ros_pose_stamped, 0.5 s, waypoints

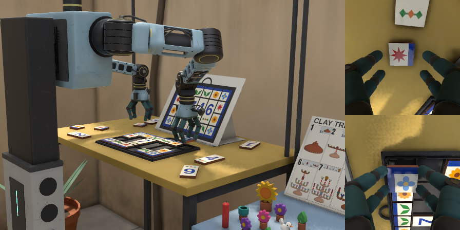R 468 -101 48, 0 1 -100, -100 -2 0, 45, tips 19 -30 131, 19 31 131, -19 31 131, -19 -30 131. L 592 347 47, 0 0 -100, 37 -93 0, 61, tips 19 39 131, 19 -39 131, -19 -38 131, -19 39 131. Base. Camera -664 -1268 442, 66 73 -19, 74 -67 1
right_pose: {position: {x: 0.4682, y: -0.1006, z: 0.0476}, orientation: {x: -0.714, y: 0.700, z: 0.002, w: 0.002}}
right_gripper: {position: 0.0448}
right_thumb: {thumb_x: 0.0185, thumb_y: -0.0300, thumb_z: 0.1306}
right_index: {index_x: 0.0186, index_y: 0.0311, index_z: 0.1308}
right_middle: {middle_x: -0.0186, middle_y: 0.0307, middle_z: 0.1307}
right_ring: {ring_x: -0.0186, ring_y: -0.0303, ring_z: 0.1307}
left_pose: {position: {x: 0.5921, y: 0.3473, z: 0.0467}, orientation: {x: -0.982, y: -0.190, z: -0.001, w: 0.001}}
left_gripper: {position: 0.0613}
left_thumb: {thumb_x: 0.0188, thumb_y: 0.0387, thumb_z: 0.1307}
left_index: {index_x: 0.0186, index_y: -0.0388, index_z: 0.1311}
left_middle: {middle_x: -0.0186, middle_y: -0.0385, middle_z: 0.1311}
left_ring: {ring_x: -0.0186, ring_y: 0.0391, ring_z: 0.1311}
base: {forward: 0.0000, left: 0.0000, turn_left: 0.000}

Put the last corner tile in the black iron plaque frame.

right_pose: {position: {x: 0.4694, y: -0.1003, z: 0.0273}, orientation: {x: -0.717, y: 0.697, z: -0.002, w: 0.002}}
right_gripper: {position: 0.0300}
right_thumb: {thumb_x: 0.0185, thumb_y: -0.0210, thumb_z: 0.1289}
right_index: {index_x: 0.0186, index_y: 0.0168, index_z: 0.1280}
right_middle: {middle_x: -0.0186, middle_y: 0.0168, middle_z: 0.1279}
right_ring: {ring_x: -0.0186, ring_y: -0.0162, ring_z: 0.1279}
left_pose: {position: {x: 0.5957, y: 0.3504, z: 0.0273}, orientation: {x: -0.982, y: -0.190, z: -0.002, w: 0.001}}
left_gripper: {position: 0.0614}
left_thumb: {thumb_x: 0.0188, thumb_y: 0.0392, thumb_z: 0.1308}
left_index: {index_x: 0.0186, index_y: -0.0396, index_z: 0.1311}
left_ring: {ring_x: -0.0186, ring_y: 0.0393, ring_z: 0.1311}
base: {forward: -0.0002, left: -0.0002, turn_left: 0.000}
